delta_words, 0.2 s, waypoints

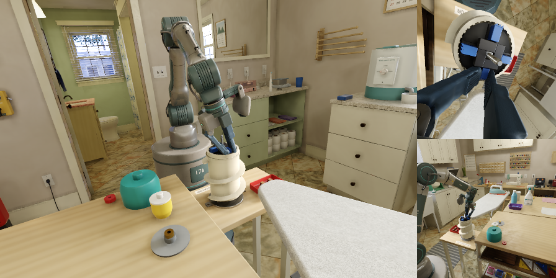R 50 267 626, 26 96 13, 86 -29 41, 12. Camera 481, -3 34 94, 100 9 0

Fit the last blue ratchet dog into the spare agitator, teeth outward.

R away 1 open 15
